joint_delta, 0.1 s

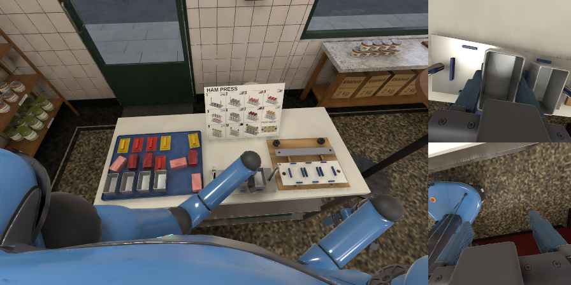R joints 44 -3 113 0 -110 -58, 317 -444 982, 0 0 -100, 23 -97 0, 94. L joints -39 12 87 -10 -92 52, 460 -45 947, 20 6 -98, 23 -97 -1, 55. Torso joints 831. Base. Camera 99 13 1744, 54 10 -84, 19 -98 0

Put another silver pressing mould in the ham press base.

L483503487500509519489
